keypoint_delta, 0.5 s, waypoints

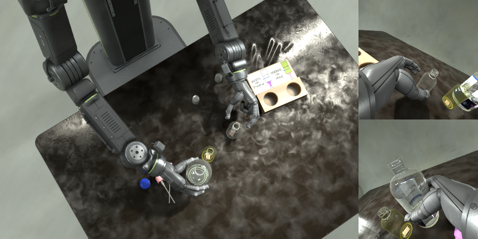R 59 1221 144, 87 42 26, 29 0 -96, 69, tips 13 -1 104, 18 80 105, 3 81 105, -10 81 102, -24 83 88. L 175 1224 303, -35 42 -84, -92 0 38, 51, tips 13 -8 104, 20 -72 105, 5 -71 105, -8 -33 56, -18 -33 50. Base. Camera 1287, 0 97 24, 100 0 0

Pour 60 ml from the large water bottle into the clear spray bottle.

R500500500506500479494500521t500520500i500489501m500493500r500494500l500491503 L491509480515501494485501506t500492500i500509500m500509500r500500500l499500501 B500500500
